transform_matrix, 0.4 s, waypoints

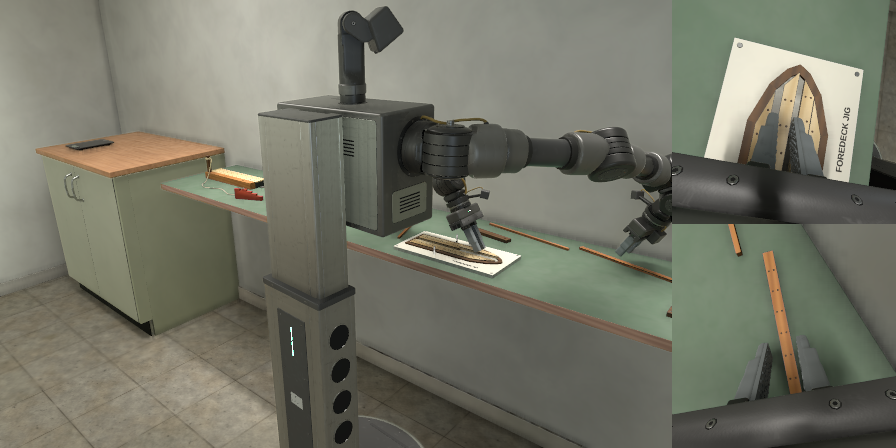R 667 -430 44, 11 51 -86, 97 -23 0, 28. L 430 -116 40, 3 -52 -86, -100 -6 0, 14. Base. Camera -844 -924 651, 63 70 -34, 74 -68 -4
right matrix: 0.194 0.974 0.114 0.667 0.833 -0.225 0.505 -0.430 0.518 -0.003 -0.856 0.044; gripper: 0.028
left matrix: 0.054 -0.998 0.030 0.430 -0.854 -0.062 -0.517 -0.116 0.518 0.003 -0.855 0.040; gripper: 0.014
base: 0.000 0.000 0.000

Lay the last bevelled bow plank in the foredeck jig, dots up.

right matrix: 0.194 0.974 0.115 0.668 0.834 -0.225 0.504 -0.430 0.517 -0.002 -0.856 0.020
left matrix: 0.030 -0.999 0.019 0.437 -0.855 -0.035 -0.518 -0.112 0.518 0.000 -0.855 0.035; gripper: 0.010
